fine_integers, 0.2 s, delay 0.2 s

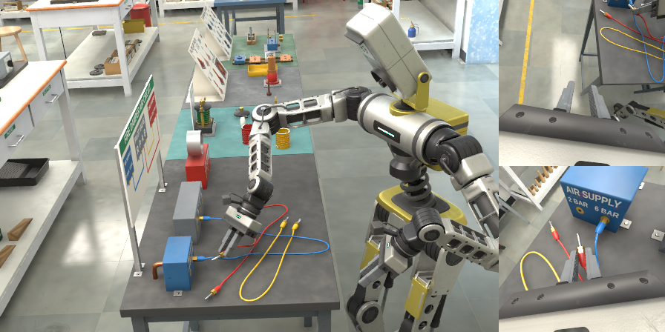R 598 -99 62, 67 14 -73, 21 -98 0, 14. L 408 313 165, 49 -41 -77, -65 -76 -1, 28. Base. Camera 1141 1267 1088, -38 -81 -46, -89 45 -6
59826,-9859,6229,-28358,-2993,-11242,1448,40814,31302,16517,25836,-9540,9396,2808,0,0,0

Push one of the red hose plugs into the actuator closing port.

54934,-18756,6503,-28908,-1256,-11415,41,40821,31288,16548,25856,-9544,9395,2808,21,-7,2
